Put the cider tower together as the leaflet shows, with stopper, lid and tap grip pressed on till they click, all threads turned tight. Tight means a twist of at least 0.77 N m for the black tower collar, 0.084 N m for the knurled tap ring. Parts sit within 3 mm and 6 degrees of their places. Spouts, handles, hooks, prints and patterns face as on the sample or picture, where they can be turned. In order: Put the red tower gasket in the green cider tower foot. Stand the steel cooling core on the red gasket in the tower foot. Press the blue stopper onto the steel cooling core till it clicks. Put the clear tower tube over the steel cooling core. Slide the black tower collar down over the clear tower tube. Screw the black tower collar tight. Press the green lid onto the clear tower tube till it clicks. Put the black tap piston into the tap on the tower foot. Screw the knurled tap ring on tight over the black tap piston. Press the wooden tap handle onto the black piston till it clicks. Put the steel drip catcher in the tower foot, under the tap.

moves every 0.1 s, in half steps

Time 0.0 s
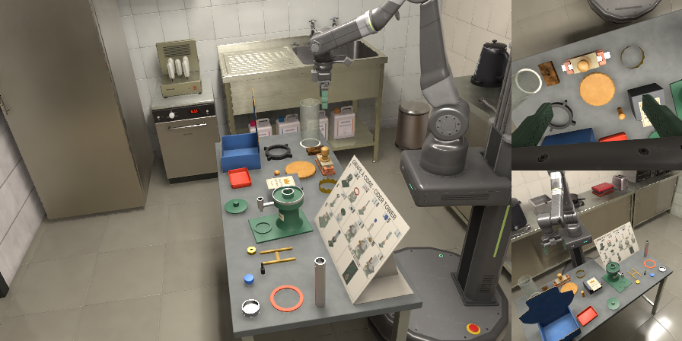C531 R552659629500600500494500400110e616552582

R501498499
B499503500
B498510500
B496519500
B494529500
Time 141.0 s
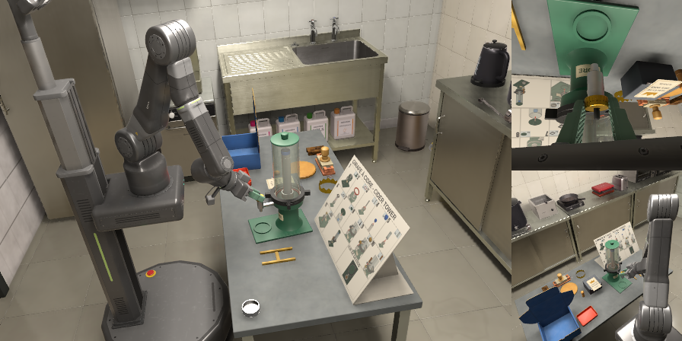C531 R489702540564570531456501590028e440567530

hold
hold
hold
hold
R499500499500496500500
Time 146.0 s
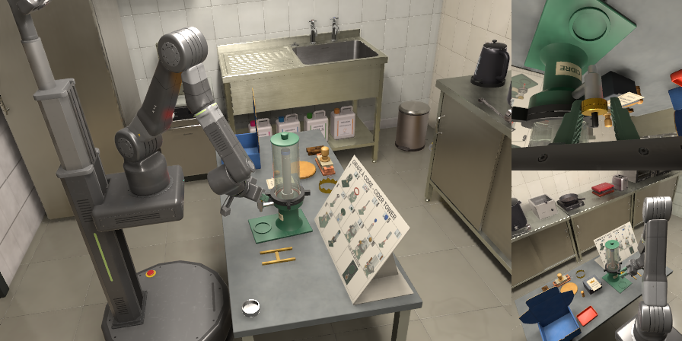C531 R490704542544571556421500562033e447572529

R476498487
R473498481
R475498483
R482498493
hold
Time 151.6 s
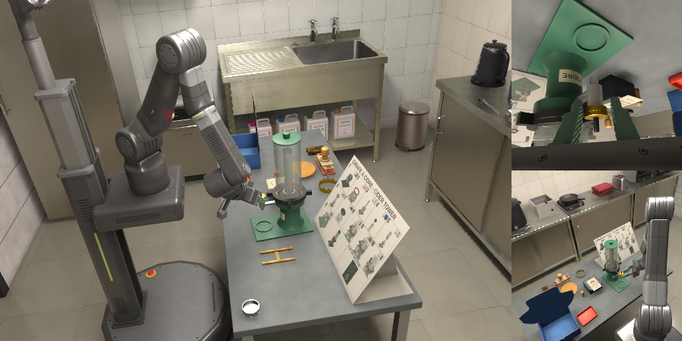C531 R488705540544570556421500562033e446572527

R492498491
R513498507
R517500512
hold
R499498501
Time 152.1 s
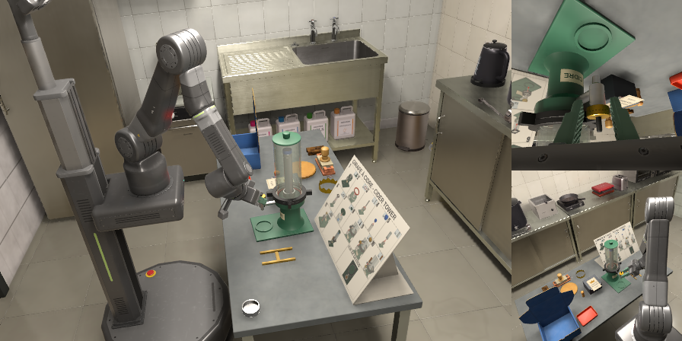C531 R488705540543571556421500562032e447573527

R496498501500500500489
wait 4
R499498501500500500492
hold
hold
R500498500500510500500
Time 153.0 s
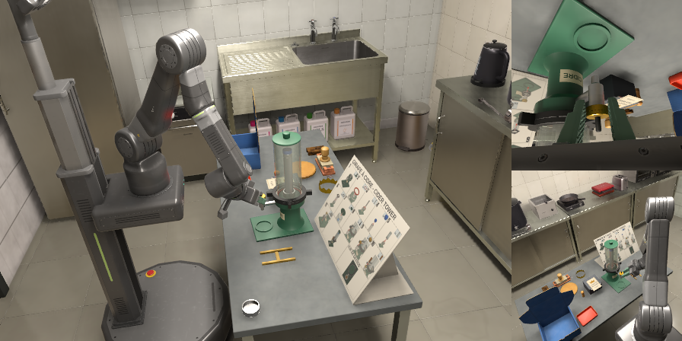C531 R488705540543571556421500561027e446572527

R500498500500520500500
R501498501499524499500
R501498501499520499500
R504498501500514500500
R504498501
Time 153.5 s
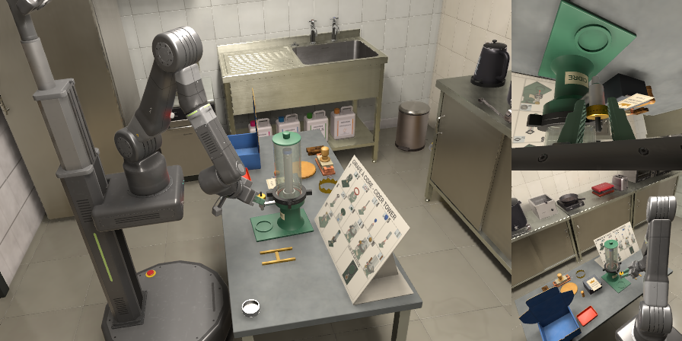C531 R487705539551571549430500572026e444571527

hold
hold
R501498501500502500504
R499500501500500500510
R497500500500500500509
hold
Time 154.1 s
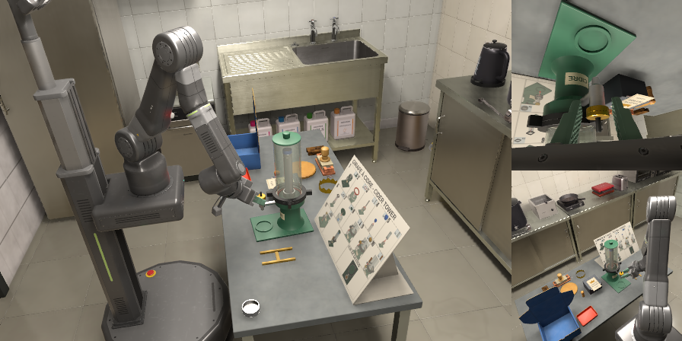C531 R487705539550571549431500572036e444571527

R499498501
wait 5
R489486494
R479472484
R471460476
R468456476
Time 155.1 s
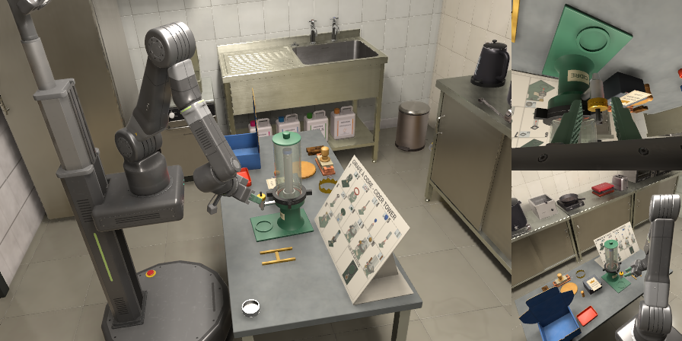C531 R484700536550571549431500572035e439567528

R473460493
R483470520500498500503
R489476552499494501500
R492478581497488503500
R496480607494478506500
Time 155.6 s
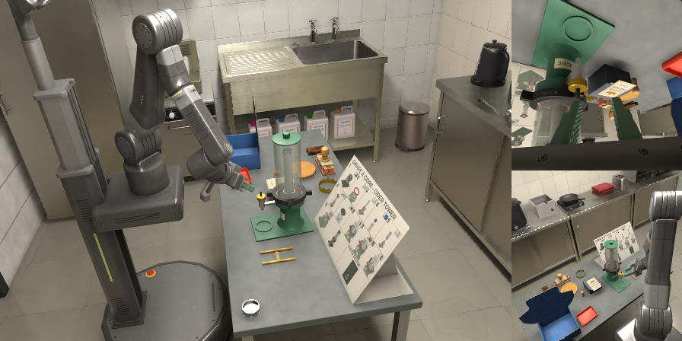C531 R479692544547572550428500569038e431560538

R498484622490468507500
R507492627487458510500
R517504626484452510500
R534518618483450508500
R545530610482450507500
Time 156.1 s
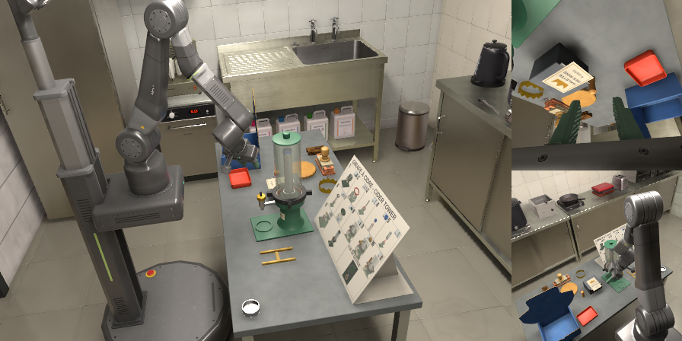C531 R483692577521582553407500536038e435557561

R552542603480450505500
R554548598480452503500
R554556593479456501500
R553560586479464501500
R547558574483476500500
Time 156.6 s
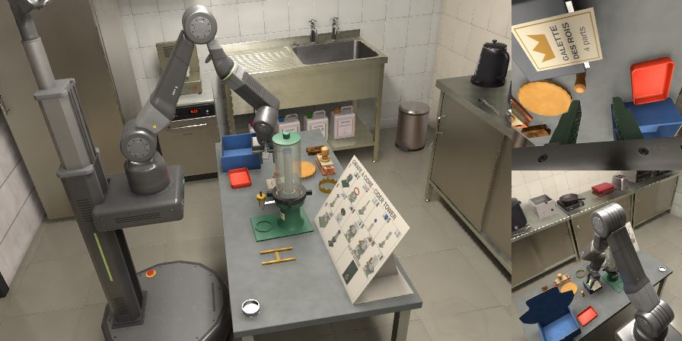C531 R497706603497592539400499494038e454569583

R537554559489486497500
R524544536
R511534517499500499500
R504518504
hold
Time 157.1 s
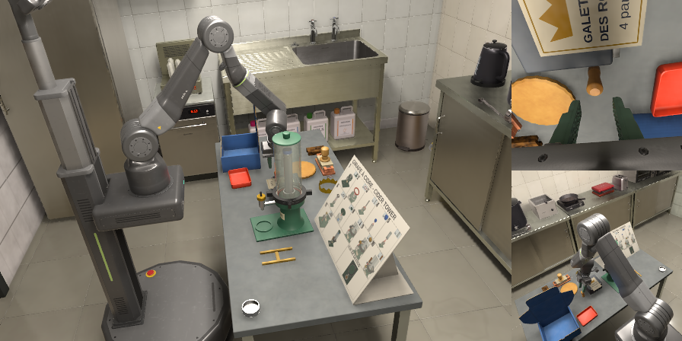C531 R503717613495594534401499488038e462579592

hold
hold
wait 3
R497498497
hold
R499498499
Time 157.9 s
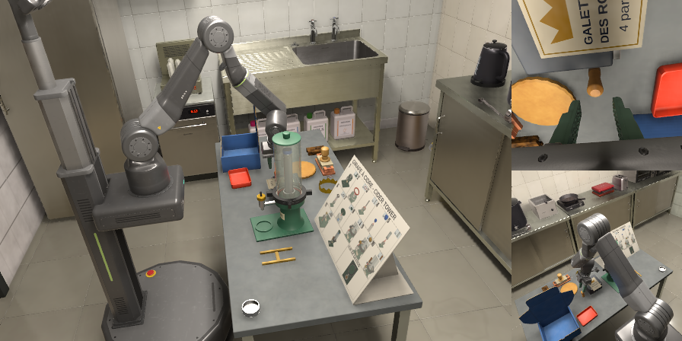C531 R504717612496594534401500488038e462579592

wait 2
R500510500
R500526500
R500542500
R499554499
R499558499
